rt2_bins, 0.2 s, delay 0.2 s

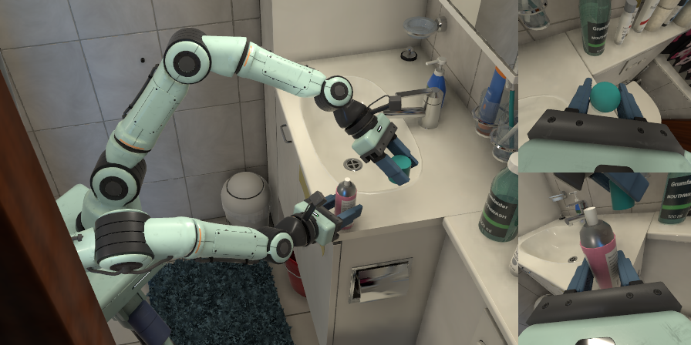R 385 413 949, 23 95 -21, 97 -24 0, 43. L 472 497 1030, 77 8 -64, 10 -99 0, 46. Camera 753 -368 1859, -44 58 -69, 82 58 -4

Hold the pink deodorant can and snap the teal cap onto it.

0 128 128 128 128 128 128 163 109 105 133 129 129 130 162
